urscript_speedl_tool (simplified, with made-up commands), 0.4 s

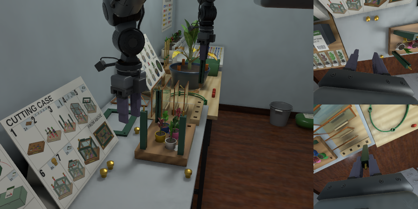R 242 298 1369, -1 100 0, 50 1 87, 21. L -68 325 708, 0 100 0, 55 0 83, 42. Base. Camera 571, 1 38 93, 100 -3 0

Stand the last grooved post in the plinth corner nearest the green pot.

right: speedl(in_tool([-0.052, -0.203, -0.057, -0.01, 0.01, 0.84]), a=5)
right: rq_move(254)
left: speedl(in_tool([0.000, 0.000, 0.000, 0.00, 0.00, 0.00]), a=5)
left: rq_move(140)
set_base([0.000, 0.000, 0.000])
